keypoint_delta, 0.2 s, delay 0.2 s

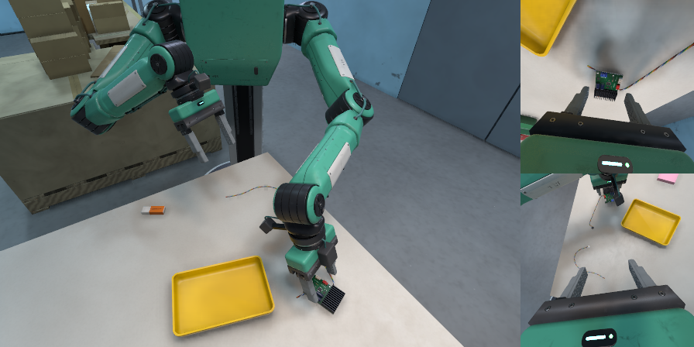R -102 402 535, 40 86 -32, -63 0 -78, 79. L 130 574 296, 30 93 -24, 64 -1 77, 68. Camera 617, 0 67 74, 100 0 0

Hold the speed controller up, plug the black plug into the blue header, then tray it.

R500500499 L499525499
